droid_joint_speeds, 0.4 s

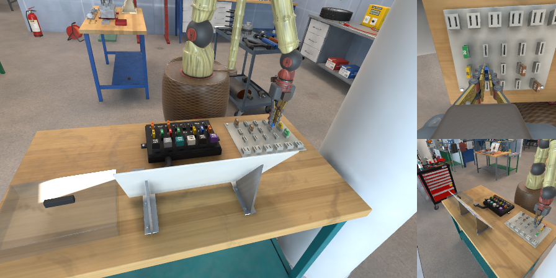R joints -45 7 39 106 0 27 38, 351 323 54, 1 0 -100, 13 -99 0, 8. Torso joints 269. Camera 1174 -133 606, -77 16 -61, 13 99 9

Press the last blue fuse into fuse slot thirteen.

[0.14, -0.30, -0.12, 0.19, 0.01, 0.24, -0.15, 1.00, 0.000]
